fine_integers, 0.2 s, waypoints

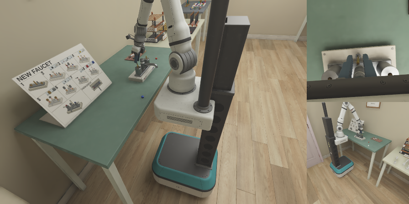R 436 -204 965, 28 -2 -96, -4 -100 1, 22. Base. Camera -87 745 1457, 31 -70 -64, -93 -35 -8
43630,-20393,96519,30964,-602,4504,2209,0,0,0

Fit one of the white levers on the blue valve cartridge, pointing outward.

43540,-20389,97398,30969,-609,4516,2209,3,0,-1
